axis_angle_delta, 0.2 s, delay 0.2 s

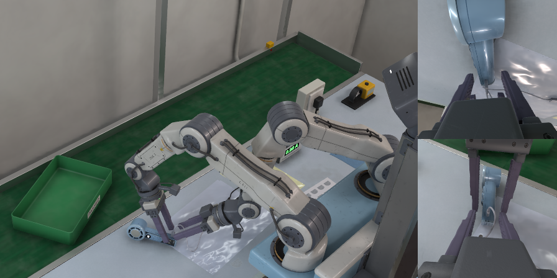R 651 218 60, 62 46 -63, 52 -85 -11, 40. L 684 235 39, -40 -14 -90, 52 -85 -11, 48. Camera -246 1185 1498, 50 -59 -63, -71 -70 8

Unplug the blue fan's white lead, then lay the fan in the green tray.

right position: 1.5 1.0 -1.3; rotation: 0.69 0.60 0.42 0.7
left position: -0.1 0.1 -1.6; rotation: 0.65 0.76 0.01 0.3
